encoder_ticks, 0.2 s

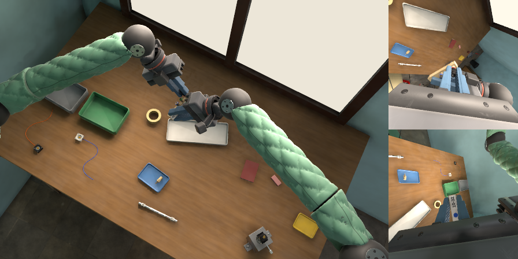R joints 80 50 -86 108 124 -54 44, 717 -72 328, -15 77 -62, 9 64 77, 17. L joints 63 25 -55 98 91 -82 -102, 779 -70 365, -10 -64 -76, 29 -75 59, 11. Torso joints 755. Camera 242 -249 1471, 36 9 -93, 33 -94 4
2963,2619,1066,3281,3459,1438,2552,17,2769,2337,1426,3164,3086,1120,887,11,755

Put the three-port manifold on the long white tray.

2962,2619,1066,3280,3461,1436,2551,0,2766,2337,1429,3167,3080,1121,588,0,755
